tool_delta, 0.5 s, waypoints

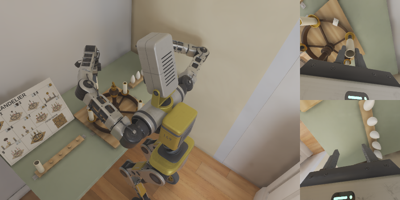R 109 963 1186, 0 100 1, -68 0 74, 71. L -266 927 993, 0 100 0, -16 0 99, 27. Base. Camera 1147, 6 74 67, 100 -8 0

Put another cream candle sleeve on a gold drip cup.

R500500500 L500500568500500500473 B500500500
